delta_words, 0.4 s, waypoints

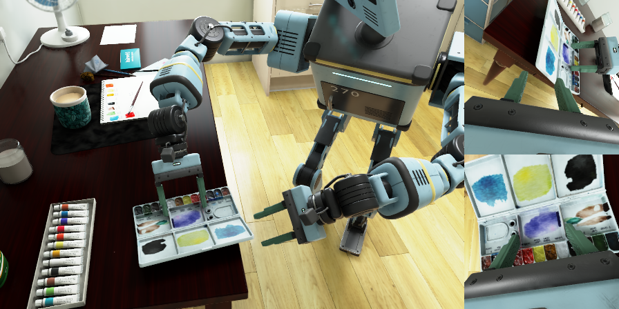R -116 684 614, 18 79 -58, -96 1 -29, 82. L 68 654 523, -82 57 7, -26 -48 84, 50. Camera 1452, 0 65 76, 100 0 0

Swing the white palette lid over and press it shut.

R down 2 tipaway 0 close 8 L left 34 up 19 tipnear 6 tipright 2 close 3
